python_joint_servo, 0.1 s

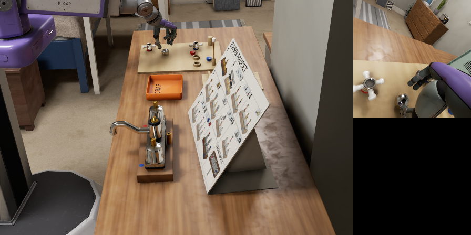R joints -27 78 30 20 -44 -34, 553 325 57, 1 0 -100, 63 77 0, 43, tips 15 19 122, 24 76 123, 6 76 123, -9 31 78, -18 32 70. Torso joints 708. Camera 832 -1480 824, -11 84 -53, 99 11 -4
arm.servo_j([-0.476, 1.354, 0.030, 0.344, -0.775, -0.587])
arm.gripper.move(0.043)
arm.move_thumb(0.015, 0.019, 0.122)
arm.move_index(0.024, 0.076, 0.123)
arm.move_middle(0.006, 0.076, 0.123)
arm.move_ring(-0.009, 0.031, 0.078)
arm.move_little(-0.018, 0.032, 0.070)
torso.move(0.708)

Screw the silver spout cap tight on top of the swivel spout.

arm.servo_j([-0.475, 1.349, 0.030, 0.351, -0.770, -0.593])
arm.move_ring(-0.009, 0.031, 0.077)
arm.move_little(-0.018, 0.032, 0.071)
